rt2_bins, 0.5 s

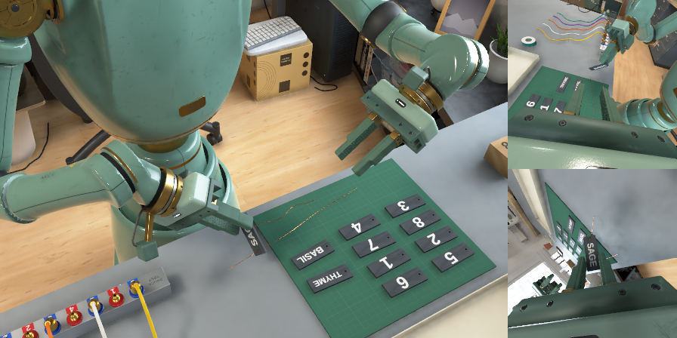R 431 -104 68, 44 64 -62, -57 -33 -75, 24. L 490 71 147, -10 -85 -53, -99 11 1, 30. Camera 840 -399 744, -53 42 -74, 62 78 0

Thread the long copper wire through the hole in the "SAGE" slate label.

0 126 124 121 88 92 177 255 128 128 128 128 128 128 185
